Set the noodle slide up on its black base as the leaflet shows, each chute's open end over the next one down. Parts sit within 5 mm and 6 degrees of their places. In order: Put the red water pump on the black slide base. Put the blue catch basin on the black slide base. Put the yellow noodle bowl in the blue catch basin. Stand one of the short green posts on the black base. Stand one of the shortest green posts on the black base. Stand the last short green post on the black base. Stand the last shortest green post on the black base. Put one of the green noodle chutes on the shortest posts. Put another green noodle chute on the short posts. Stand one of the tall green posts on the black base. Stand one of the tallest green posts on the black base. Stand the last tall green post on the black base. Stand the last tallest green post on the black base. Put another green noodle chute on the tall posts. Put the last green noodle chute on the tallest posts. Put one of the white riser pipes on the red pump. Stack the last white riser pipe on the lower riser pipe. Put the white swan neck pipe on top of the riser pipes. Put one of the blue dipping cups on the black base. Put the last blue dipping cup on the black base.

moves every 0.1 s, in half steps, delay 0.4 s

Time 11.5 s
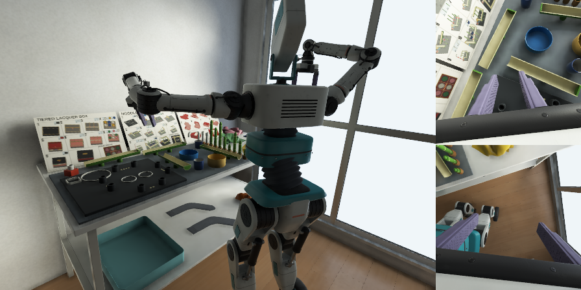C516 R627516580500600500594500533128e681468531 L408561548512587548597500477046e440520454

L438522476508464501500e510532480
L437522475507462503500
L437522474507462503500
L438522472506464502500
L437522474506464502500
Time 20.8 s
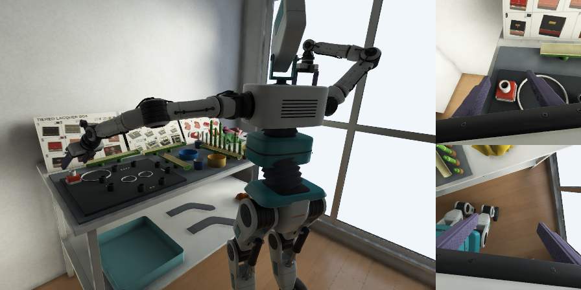C516 R627516580500600500594500533128e681468531 L344593489435567536549500587080e450523431

L560498583497490492500
L563498580497490490500
L568500580495490490500
L570500579495490490500
L571500577497490490500
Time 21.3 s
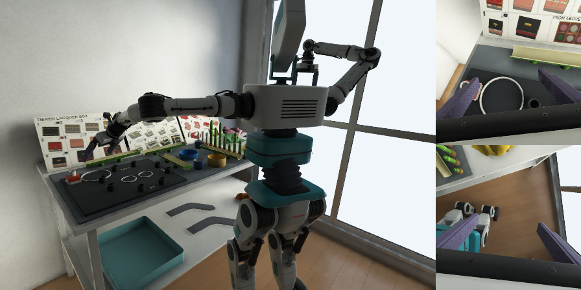C516 R627516580500600500594500533128e681468531 L360592513438573528541500591128e446522437

L572502573497490490500
L575502572498490489500
L580504572498490489500
L581504568497490490500e483500571
L582504564497490490500e488496575
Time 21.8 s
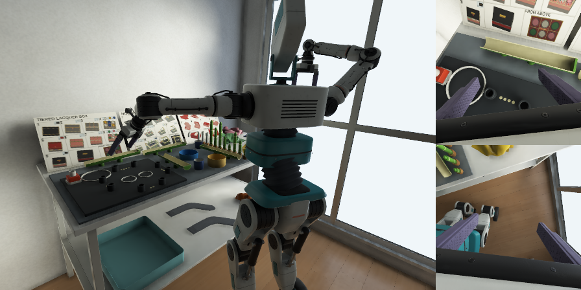C516 R627516580500600500594500533128e681468531 L378591533442579520532500595128e442523448

L585504563497490490500e492496576
L588508562498490489500
L589508558498490489500
L590508556498492489500
L591510552497492490500
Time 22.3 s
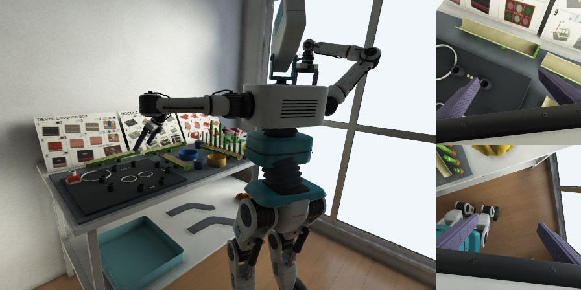C516 R627517580500600500594500533128e681468531 L403592553448585511521500598128e437523471

L592512551499490491500
L593512549500490489500e517500571
L596512546498490489500
L597514542500490489500
L596518539500492489500
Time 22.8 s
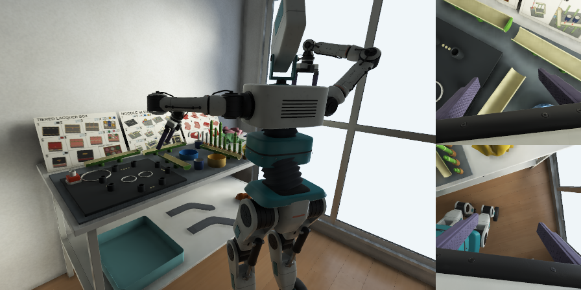C516 R627516580500600500594500533128e681468531 L428595569456590505512500599128e439525493

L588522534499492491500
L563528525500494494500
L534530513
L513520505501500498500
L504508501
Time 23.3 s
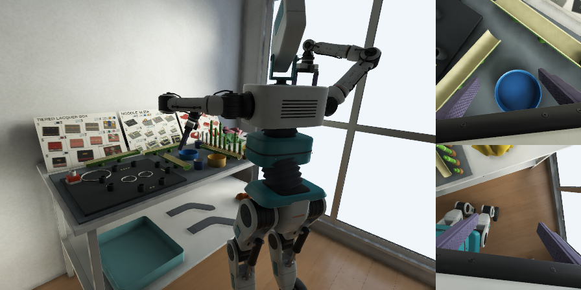C516 R627516580500600500594500533128e681468531 L455600580464593501503500600128e447527512

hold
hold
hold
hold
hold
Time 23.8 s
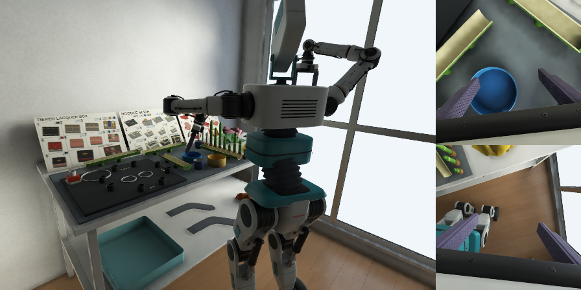C516 R627516580500600500594500533128e681468531 L460604582466594501501500600128e449530515

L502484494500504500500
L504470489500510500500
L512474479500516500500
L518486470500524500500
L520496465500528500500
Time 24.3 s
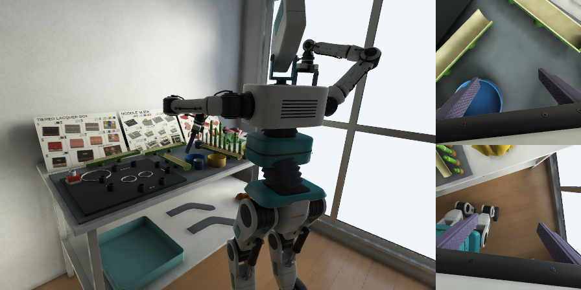C516 R627516580500600500594500533128e681468531 L460603581466594501503500600128e449529514

L521500461500530500500e482490463
L524502460498532499500
L523500462498532499500
L523506464498530499500
L519512467500526500500
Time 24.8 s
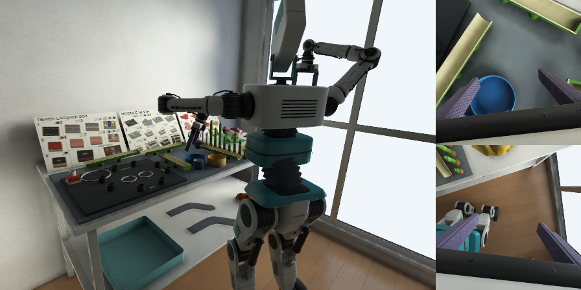C516 R627516580500600500594500533128e681468531 L464599574467594508523499597128e445527508

L513520477500518500500
L508526486498510499500
L502518494
hold
hold
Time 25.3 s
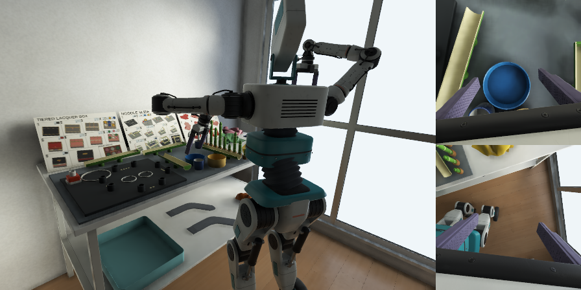C516 R627516580500600500594500533128e681468531 L470601564470594518550500587128e440527497

hold
L504520495
L505538491
L503542493
L501536498
L500522500
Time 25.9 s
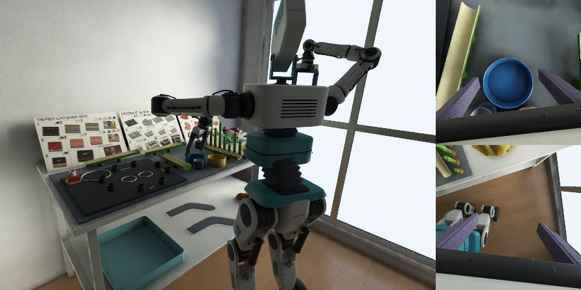C516 R627516580500600500594500533128e681468531 L470604563471594517551500586128e441528496

hold
hold
hold
L500500500500500500486
hold
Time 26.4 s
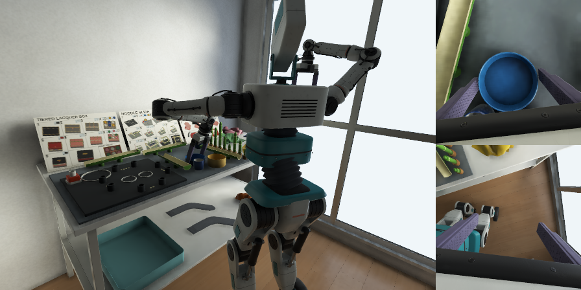C516 R627516580500600500594500533128e681468531 L471613562471594517551500586128e441532497

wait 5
L500500500500500500496
hold
hold
L498476499
L491448495
L472430485500496500500e489464468
L450426474500492500500
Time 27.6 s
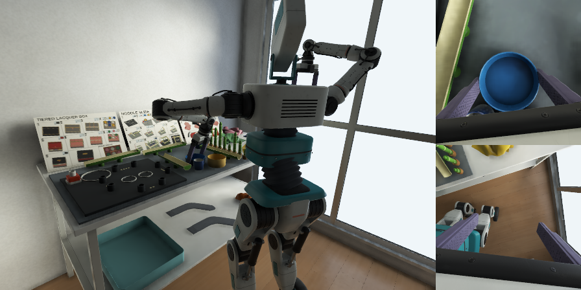C516 R627516580500600500594500533128e681468531 L471613562471594517551500586117e441532497

L428446459500490500500
L412470451500488500500
L406486449499488502500
L404496448499488502500
L402500447500488500500
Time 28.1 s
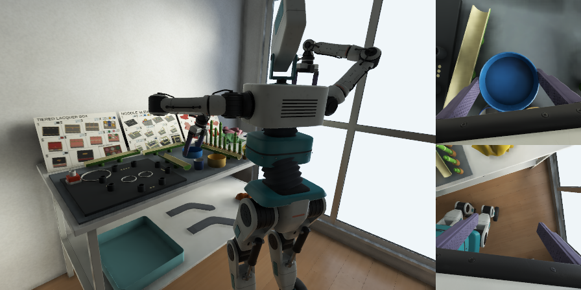C516 R627516580500600500594500533128e681468531 L463598558470594516548500588117e438524484

L404502448500486500500
L404502448499486502500
L404500448499488502500
L404500448499488502500
L404500448500486500500
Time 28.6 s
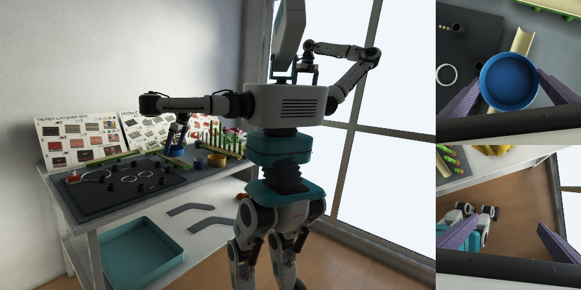C516 R627516580500600500594500533128e681468531 L436595543469594513537500593117e438523460

L404500448500486500500
L404500448499488502500e510504474
L405500446501488503500e507504481
L405500446501488503500e504502489
L404500448499488502500e500500500
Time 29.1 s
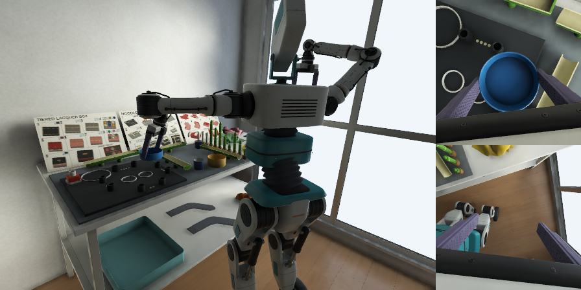C516 R627516580500600500594500533128e681468531 L409596529468594508525500597117e441522448

L404502448499486502500e496500509
L406502449499486502500e494500515
L406506449500488500500
L411520453499488502500
L422534459499490502500
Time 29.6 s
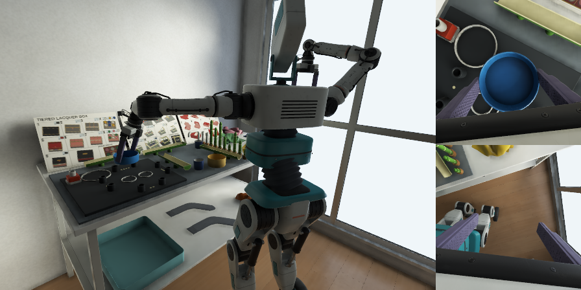C516 R627516580500600500594500533128e681468531 L385596515467594505515500599117e442523446

L447542471499494502500
L473540485499496502500
L491524496
hold
hold
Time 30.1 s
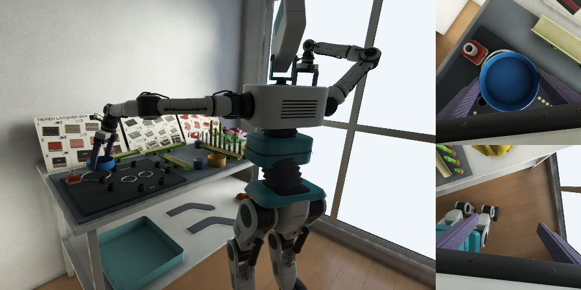C516 R627516580500600500594500533128e681468531 L358602501467594501503500600117e439524455

L502500501
hold
hold
hold
L502500501
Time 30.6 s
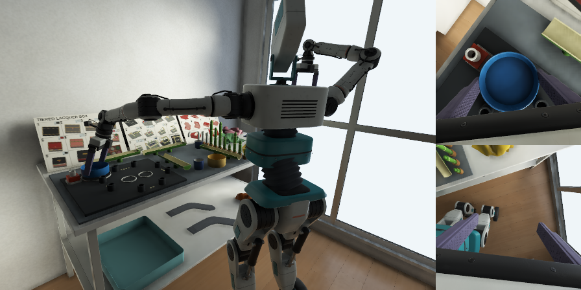C516 R627516580500600500594500533128e681468531 L356606499466594500501500600117e439525457

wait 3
L500502500
L500506500
L502510501502500501500
L502510501
L500510500
L500510500
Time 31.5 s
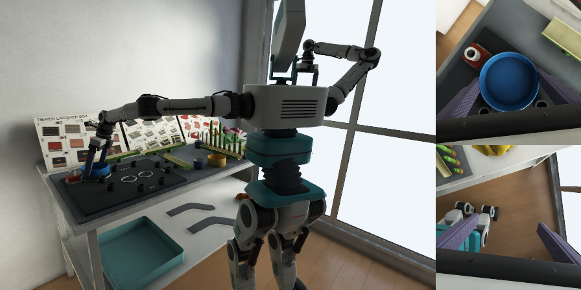C516 R627516580500600500594500533128e681468531 L357607499466594500501501600117e439525457

L500510500
L500508500
L499506502
hold
hold
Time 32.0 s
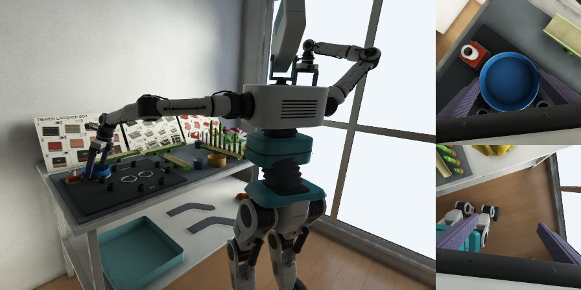C516 R627516580500600500594500533128e681468531 L357610499466594501501500600117e439526457

L500502500500500500500
hold
hold
hold
L500500500
hold
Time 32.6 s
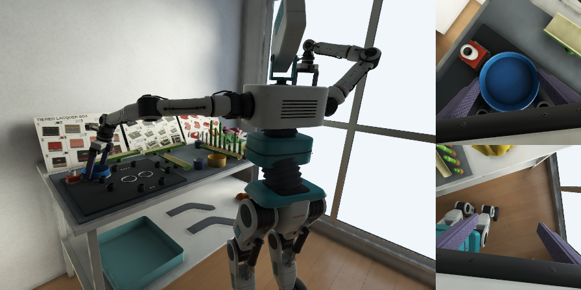C516 R627516580500600500594500533128e681468531 L357610499466594500501500600117e439526458

hold
hold
L500500500500500500511
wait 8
L497500501
L497500501501500498500
L500500500
hold
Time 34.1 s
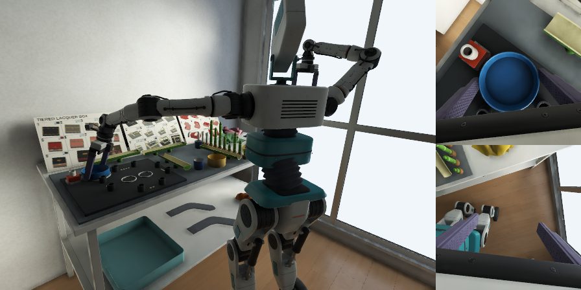C516 R627516580500600500594500533128e681468531 L357610499466594500501500600128e439526457

hold
L500486500
L502464501
L507452503
L517450507
L541460516500502500500
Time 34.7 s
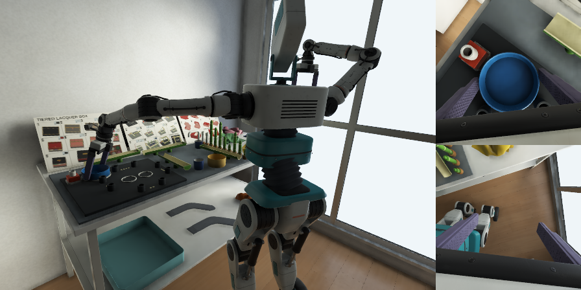C516 R627516580500600500594500533128e681468531 L357610499466594501501500600128e439526458

L571472527500504500500
L588482532500504500500
L596488535500506500500
L600492536
L600494536499504497500
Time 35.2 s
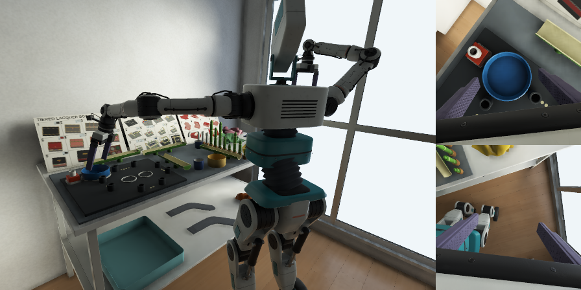C516 R627516580500600500594500533128e681468531 L361599501466594501502500600128e440523452

L600494536499506497500
L600494536501506498500
L599494538501506498500
L599496538e494508510
L599496538499504497500
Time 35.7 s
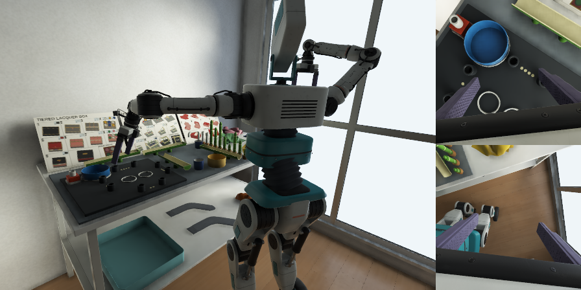C516 R627516580500600500594500533128e681468531 L390594512465594502507500600128e444521442

L599496538499506497500
L600498536501506498500
L600500536501506498500
L599500538501506498500
L599500538498506499500e480510567
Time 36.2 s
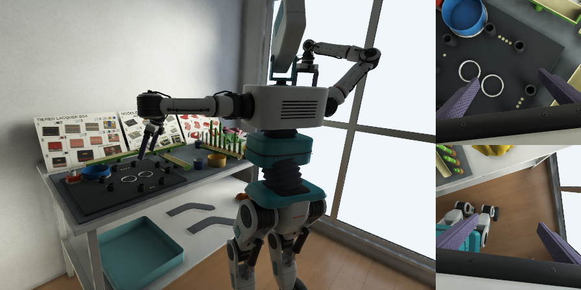C516 R627516580500600500594500533128e681468531 L418592522466594504512500599128e442522446

L600500536498504499500e482508581
L600502536501504498500e488510587
L598504536501506498500e495510597
L598504536498506499500e498514604
L599504538498504499500
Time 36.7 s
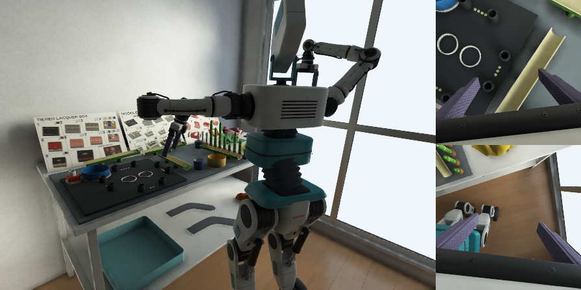C516 R627516580500600500594500533128e681468531 L446592532466594506517500598128e438525462

L599506538501504498500
L600508536501506498500
L600510536501506498500e540500614
L598512536501506498500e551484612
L591514535e557482602
